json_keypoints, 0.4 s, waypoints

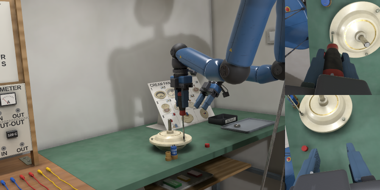R 468 -214 166, 33 58 -74, 87 -50 0, 50. L 471 -8 212, 0 0 -100, 89 -45 0, 30. Base. Camera -78 1168 438, 53 -84 -14, -85 -53 -6
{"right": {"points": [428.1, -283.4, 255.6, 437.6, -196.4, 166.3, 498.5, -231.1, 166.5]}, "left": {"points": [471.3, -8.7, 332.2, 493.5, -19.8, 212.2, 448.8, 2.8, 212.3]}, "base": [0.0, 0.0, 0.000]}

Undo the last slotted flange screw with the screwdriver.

{"right": {"points": [428.5, -283.7, 255.2, 438.0, -196.5, 166.2, 498.9, -231.2, 166.3]}, "left": {"points": [470.6, -8.1, 334.9, 479.9, -4.9, 214.9, 460.8, -10.7, 215.0]}, "base": [0.0, -0.1, 0.000]}
